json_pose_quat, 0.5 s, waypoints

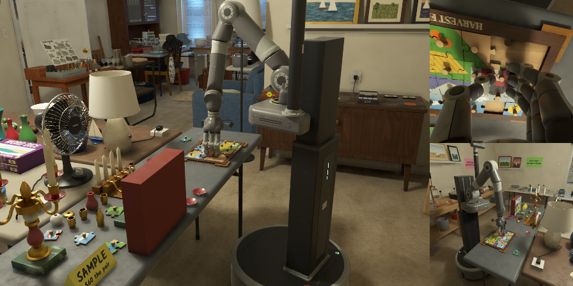R 409 93 39, -1 3 -100, -41 91 3, 22, tips 0 -23 176, 30 21 178, 0 22 179, -30 21 178. Base. Camera -743 1473 722, 60 -72 -34, -77 -63 -2
{"arm": {"position": [0.409, 0.093, 0.039], "rotation": [0.001, 0.208, -0.978, -0.015], "gripper": 0.022, "thumb": [0.000, -0.023, 0.176], "index": [0.030, 0.021, 0.178], "middle": [0.000, 0.022, 0.179], "ring": [-0.030, 0.021, 0.178]}, "base": [0.000, 0.000, 0.000]}

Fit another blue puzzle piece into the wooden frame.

{"arm": {"position": [0.411, 0.093, 0.049], "gripper": 0.024, "thumb": [0.000, -0.025, 0.176], "index": [0.030, 0.022, 0.178], "middle": [0.000, 0.023, 0.179], "ring": [-0.030, 0.022, 0.179]}}
